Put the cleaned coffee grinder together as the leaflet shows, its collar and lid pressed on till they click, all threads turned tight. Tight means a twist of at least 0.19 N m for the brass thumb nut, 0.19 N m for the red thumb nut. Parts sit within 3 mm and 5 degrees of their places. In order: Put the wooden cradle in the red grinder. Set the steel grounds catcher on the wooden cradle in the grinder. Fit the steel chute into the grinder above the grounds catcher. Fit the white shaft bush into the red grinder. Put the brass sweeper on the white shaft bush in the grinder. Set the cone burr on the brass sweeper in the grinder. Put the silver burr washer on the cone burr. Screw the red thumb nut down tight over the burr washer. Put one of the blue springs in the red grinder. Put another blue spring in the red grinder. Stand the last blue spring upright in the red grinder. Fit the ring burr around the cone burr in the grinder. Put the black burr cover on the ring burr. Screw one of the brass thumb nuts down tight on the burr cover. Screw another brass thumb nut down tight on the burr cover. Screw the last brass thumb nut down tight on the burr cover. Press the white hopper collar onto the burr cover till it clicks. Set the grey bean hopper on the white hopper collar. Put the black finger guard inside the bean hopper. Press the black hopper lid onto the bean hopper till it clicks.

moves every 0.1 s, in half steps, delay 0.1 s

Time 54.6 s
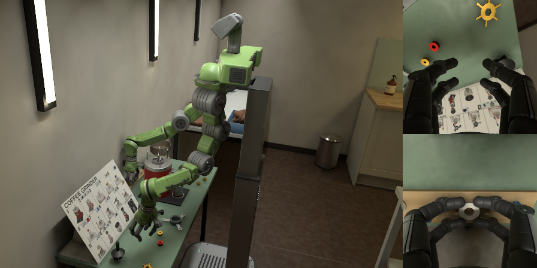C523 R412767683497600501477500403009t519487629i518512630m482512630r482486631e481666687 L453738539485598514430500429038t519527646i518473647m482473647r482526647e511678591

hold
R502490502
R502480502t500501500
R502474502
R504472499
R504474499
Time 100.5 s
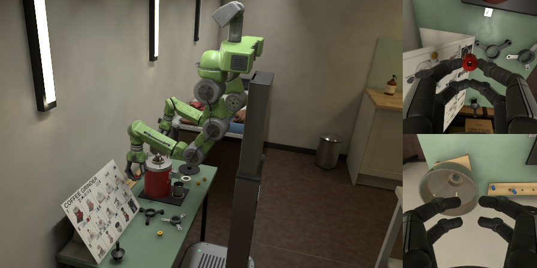C523 R449718734475597507475500403024t518480630i518520631m482520631r482480631e534667695 L432716620498599489599501488017t519516646i518483646m482494642r482506642e504670600

Re500502500 L539426606500482498500e480446531
L547434608500482498500
L561446605500484498500
L571466595500484498500
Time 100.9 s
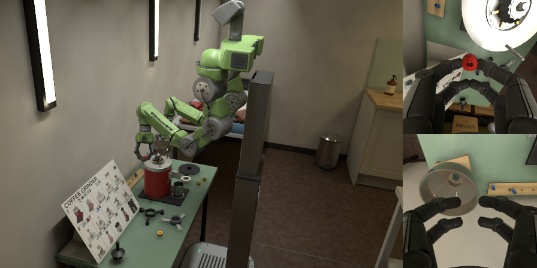C523 R449718734475597507475500403024t518480630i518520631m482520631r482480631e534667695 L441701642500599487600501500017t519516646i518483646m482494642r482506642e501660607

L567488567500488498500
L552508539500494498500
R502498498 L530512516
Lt500491497i500514495m500502499r500497499
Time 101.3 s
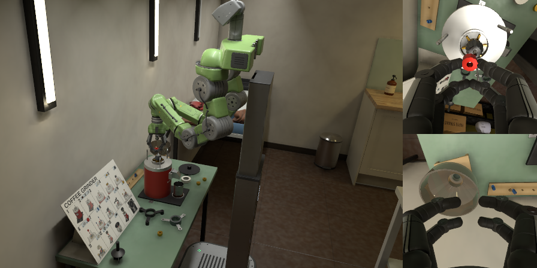C523 R450718734475597506475500403024t518480630i518520631m482520631r482480631e534667695 L453698657501599486600500509017t519516646i518483646m482494642r482506642e502656610

L502500498t500494498i500509497m500497501r500502501
hold
hold
L502502498500498500500
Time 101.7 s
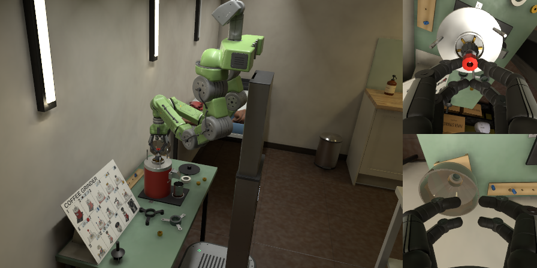C523 R449718734475597506475500403024t518480630i518520631m482520631r482480631e534667695 L455698658502599486600500509018t519517647i518483646m482492643r482507643e503656610

L501504496
L501510496i500510497m500501500r500499500
L502516498
L502518498500500502500
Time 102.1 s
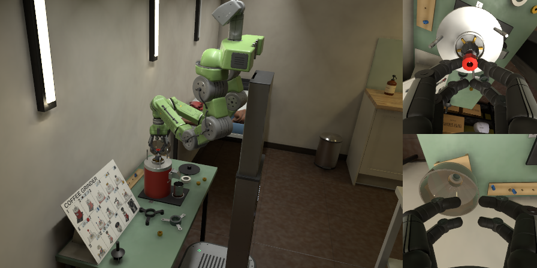C523 R450718734475597506475500403024t518480630i518520631m482520631r482480631e534667695 L455700658502599486600500510018t519517647i518482646m482492643r482507643e503657610

L502516500
L502510498
hold
L502502498t500491497i500511496m500502499r500499499
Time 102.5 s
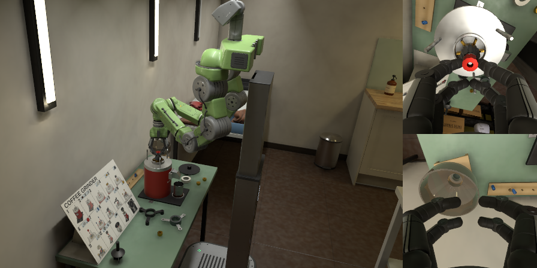C523 R450718734475597506475500403024t518480630i518520631m482520631r482480631e534667695 L454703658501599486600500510018t519517647i518483646m482492643r482507644e503660610

Lt500490496i500513495m500504498r500497498
L500502498500508500500t500488495i500516494m500507497r500494497
L494502499500550500500t500486494i500518492m500508496r500492496
L488502501500596500500t500484493i500521491m500511495r500489495
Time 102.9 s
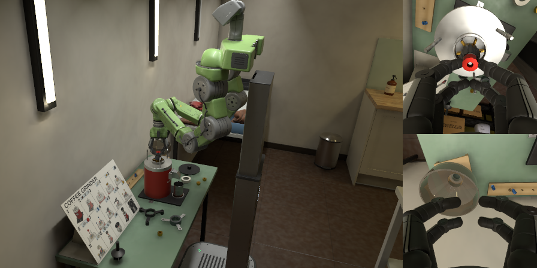C523 R450718734475597506475500403024t518480630i518520631m482520631r482480631e534667695 L454703658501599486600500508018t519517646i518483646m482493643r482506643e503660610

L486502503500620500500i500522491
L487502507500624500500r500489495
L490502509500626502500
L492500512500626502500
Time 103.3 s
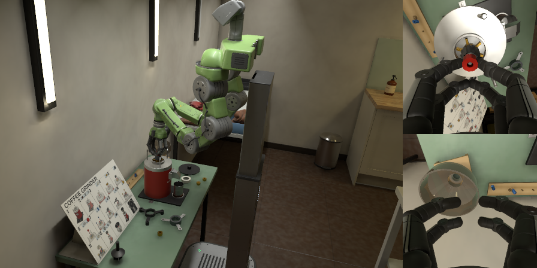C523 R450718734475597506475500403024t518480630i518520631m482520631r482480631e534667695 L451703659492599489578500437017t519516646i518483646m482494642r482505642e505660608

L495500513500626502500
L499502515500626500500
L504502516500626500500
L507500515500624502500
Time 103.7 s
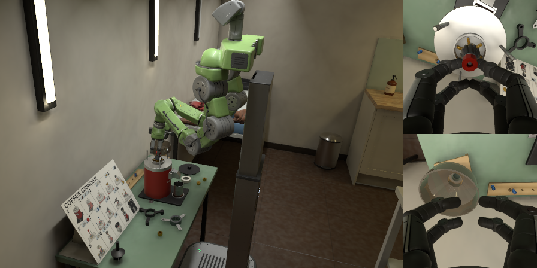C523 R450718734475597506475500403024t518480630i518520631m482520631r482480631e534667695 L450703662487599500499500400017t519516646i518483646m482494642r482505642e507660605

L511502512502624502500
L515502511502626500500
L516502507500624500500
L519502504500624502500
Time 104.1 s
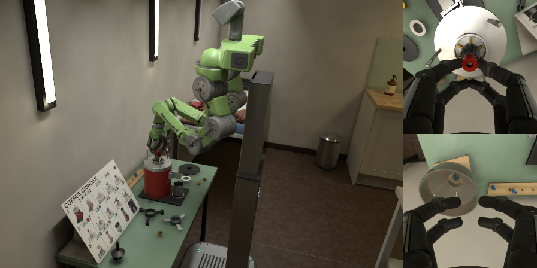C523 R450718734475597506475500403024t518480630i518520631m482520631r482480631e534667695 L451703666492599511421500439017t519516646i518483646m482494642r482505642e508658604

L520500499500624502500
L519500496500624500500
L519502492500624500500
L518502488500626500500
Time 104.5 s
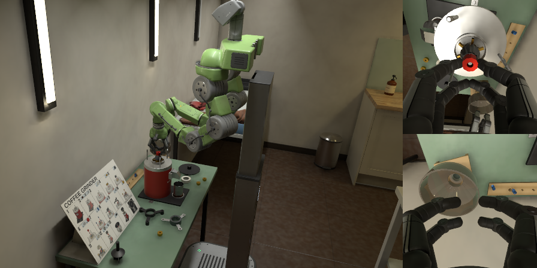C523 R450719734475597506475500403024t518480630i518520631m482520631r482480631e534667695 L455703666503599513403500523017t519516646i518483646m482494642r482505642e507655604

L515502484500626500500
L511502483500624500500
L508500482500624500500
L504500481500624500500
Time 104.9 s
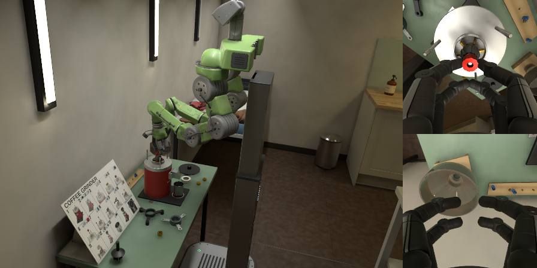C523 R450718734475597506475500403024t518480630i518520631m482520631r482480631e534667695 L458703664512599506458500591017t519517646i518483646m482494642r482505642e505650606

L499502480500626500500e492484510
L496502481500624500500e496494509
Re500502500 L492502483500624500500e497498507
Re500504500 L491502486500618500500t500488495i500517493m500508496r500492496e501494504
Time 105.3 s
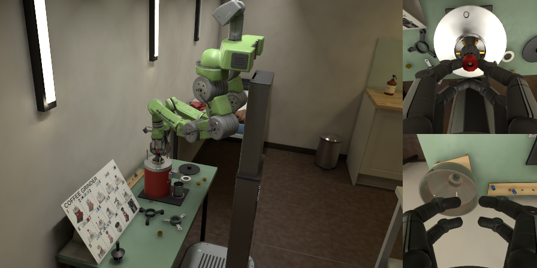C523 R450718734475597506475500403024t518480630i518520631m482520631r482480631e534667695 L458703660512599494544500590017t519517646i518483646m482494642r482505642e504646608

L493500489500580500500t500496499i500506498m500503499r500497499
L497500495500536500500t500501500i500499500m500499500r500501500
L500500498500506500500t500501500i500499500m500499500r500501500
L502498500500488500500t500502500i500498500m500498500r500502500
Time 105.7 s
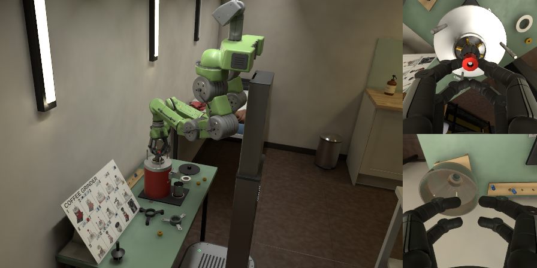C523 R449718734475597506475500403024t518480630i518520631m482520631r482480631e533668695 L456703658507599488587500550019t519518646i518482646m482493643r482506643e504644608

L507498503500448500500t500502500i500498500m500498500r500502500
L510498508500410500500i500498500m500498500r500502500
L510498510500390500500i500499500
L509498512500386500500
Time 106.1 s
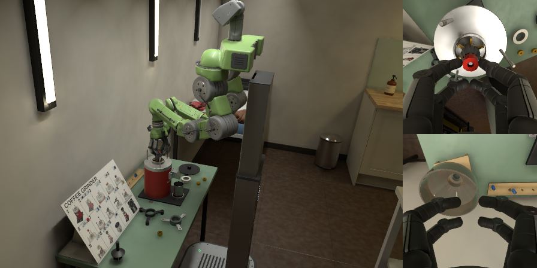C523 R450718734475597506475500403024t518480630i518520631m482520631r482480631e534668695 L457703659510599491565500576024t519521646i518480646m482491643r482508643e503646608

L505500513500386500500i500501500
L501498514500386500500i500500501m500493502r500507502
L499498515500386498500i500499500m500491503r500509503
L497500513500384498500i500499500r500509503
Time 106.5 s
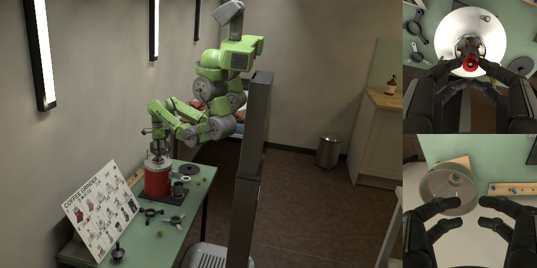C523 R450718734475597506475500403024t518480630i518520631m482520631r482480631e534668695 L458703662513599502489500599025t519521646i518480646m482489643r482510643e504653607

L494500512500384500500m500495502
L492498508500386500500m500497501r500504501
L489498507500386500500
L486500503500386500500m500498500
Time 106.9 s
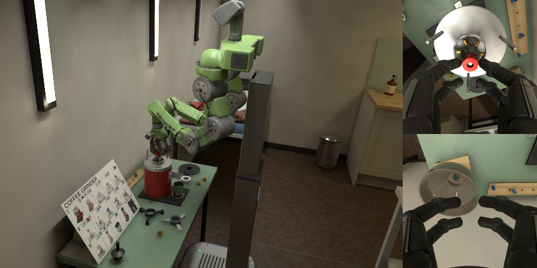C523 R450718734475597506475500403024t518480630i518520631m482520631r482480631e534668695 L457703665508599511419500559026t519521646i518479646m482481646r482519646e505659606

L488500501500386500500
L487500499500386498500
L487500495500386498500
L486498493500386500500
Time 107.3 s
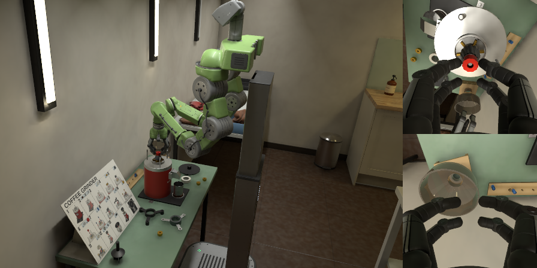C523 R450718734475597506475500403024t518480630i518520631m482520631r482480631e534668695 L453703666498599514402500481026t519521646i518479646m482479646r482520646e506664605

L490498490500386500500
L493498487500386500500
L494500485500386500500
L496500484498386500500
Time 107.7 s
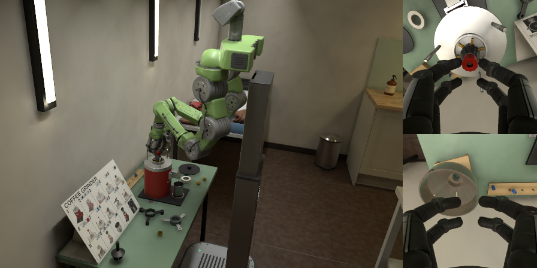C523 R450718734475597506475500403024t518480630i518520631m482520631r482480631e534668695 L450703664488599508447500415026t519521646i518479646m482479646r482520646e507667605

L500500484500384498500
L505500485500384498500
L507500484500386500500
L507498486500394500500
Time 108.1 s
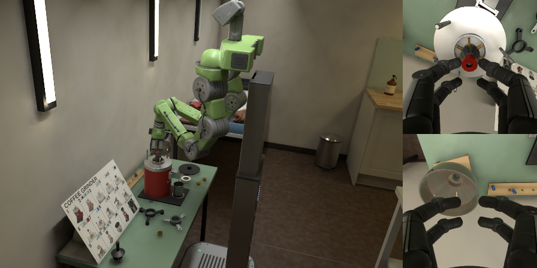C523 R450718734475597506475500403024t518480630i518520631m482520631r482480631e534668695 L450703661487599497527500404026t519521646i518479646m482479646r482520646e505667608

L508498490500428500500
L505498495500468500500t500498500i500503500m500502500r500497500
L502500498500492500500t500495500i500505500m500504500r500495500
L502500500500498500500
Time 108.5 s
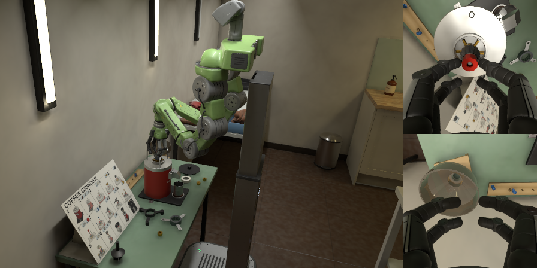C523 R450718734475597506475500403024t518480630i518520631m482520631r482480631e534668695 L451703659490599490572501431025t519520646i518479646m482479646r482520647e504667609

Lt499500500i500499500m500504500
Lt500496498i500506498m500504499r500496498
Lt500490496i500515494m500512495r500488495
Lt500484494i500523490m500519491r500480491
